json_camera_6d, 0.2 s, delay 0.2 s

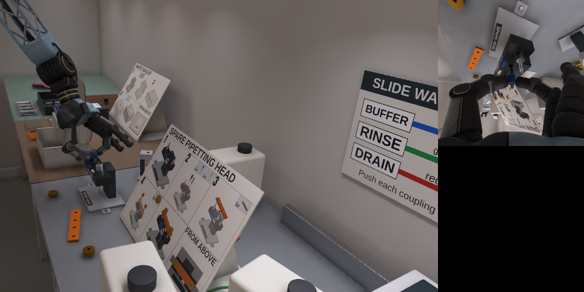R -368 30 1081, 39 92 6, 63 -31 71, 12, tips 0 -17 157, 30 105 171, 0 18 159, -30 104 171. Camera 592, 8 -93 -37
{"arm": {"position": [-0.368, 0.030, 1.081], "rotation": [-0.671, 0.236, 0.703, 0.632, -0.314, 0.708], "gripper": 0.012, "thumb": [0.000, -0.017, 0.157], "index": [0.030, 0.105, 0.171], "middle": [0.000, 0.018, 0.159], "ring": [-0.030, 0.104, 0.171]}}

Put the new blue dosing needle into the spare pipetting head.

{"arm": {"position": [-0.370, 0.050, 1.088], "rotation": [-0.672, 0.236, 0.702, 0.631, -0.315, 0.709], "gripper": 0.000, "thumb": [0.000, -0.015, 0.156], "index": [0.030, 0.104, 0.171], "middle": [0.000, 0.015, 0.158], "ring": [-0.030, 0.104, 0.171]}}
